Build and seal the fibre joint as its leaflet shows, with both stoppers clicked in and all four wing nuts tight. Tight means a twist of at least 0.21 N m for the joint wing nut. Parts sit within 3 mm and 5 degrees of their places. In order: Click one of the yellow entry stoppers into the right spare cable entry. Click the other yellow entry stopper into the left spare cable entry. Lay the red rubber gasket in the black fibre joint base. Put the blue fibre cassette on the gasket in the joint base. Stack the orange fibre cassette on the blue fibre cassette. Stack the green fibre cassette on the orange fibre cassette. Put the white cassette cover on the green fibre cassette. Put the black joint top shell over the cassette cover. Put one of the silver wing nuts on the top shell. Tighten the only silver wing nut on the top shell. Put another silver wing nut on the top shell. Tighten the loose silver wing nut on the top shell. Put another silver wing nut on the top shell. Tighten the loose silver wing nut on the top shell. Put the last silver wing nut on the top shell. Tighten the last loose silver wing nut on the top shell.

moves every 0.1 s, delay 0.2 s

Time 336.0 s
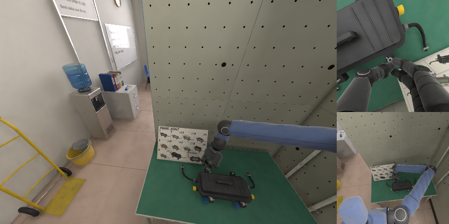C534 R572695364493600503419493558000t500492676i515506677m485505676e668577315

R498499499
R498500499
hold
R499501499
R499501499
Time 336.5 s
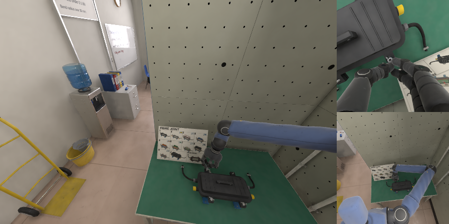C534 R572695364493600503419493558000t500492676i515506677m485505676e668577315

R499502498
R499502499
R499502499
R499502499
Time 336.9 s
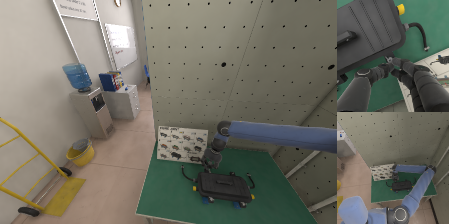C534 R572697364493600503419493558000t500492676i515506677m485505676e667578315

R499503499
hold
Rt500505498i500490496m500497499
R499500500t500507497i500489495m500496498
